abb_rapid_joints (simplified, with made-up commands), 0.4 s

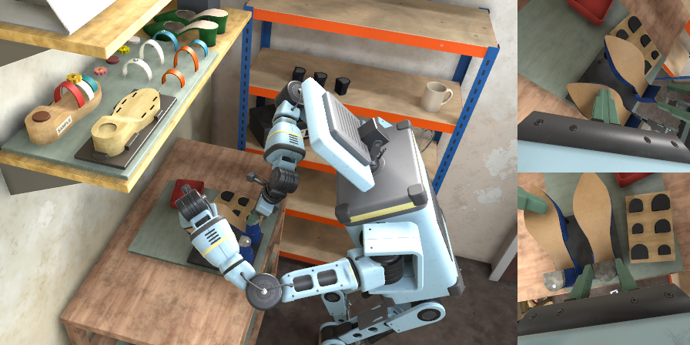R joints 149 6 -107 111 -92 76 112, 453 20 145, 42 -6 -91, -14 -99 0, 41. L joints 105 22 -52 74 -91 98 -22, 595 89 151, -8 -46 -88, -93 -27 23, 0. Torso joints 356. Base. Camera 374 1098 1283, 5 -75 -66, -99 -12 6
T_ROB_R: MoveAbsJ [148.6,6.1,-107.4,111.2,-92.4,76.2,111.9], v10, fine, tool0;
T_ROB_R: g_MoveTo 40.7;
T_ROB_L: MoveAbsJ [104.6,22.0,-52.4,74.0,-91.0,98.2,-22.4], v10, fine, tool0;
T_ROB_L: g_MoveTo 0.0;
Set_torso [356.5];
Set_base [0.0,0.0,0.0];

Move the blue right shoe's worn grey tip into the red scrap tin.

T_ROB_R: MoveAbsJ [148.6,6.3,-107.3,110.6,-92.2,76.2,111.1], v10, fine, tool0;
T_ROB_R: g_MoveTo 25.0;
T_ROB_L: MoveAbsJ [103.5,21.8,-53.1,73.6,-91.6,97.6,-23.0], v30, fine, tool0;
T_ROB_L: g_MoveTo 0.4;
Set_torso [355.6];
Set_base [0.0,-0.2,0.0];
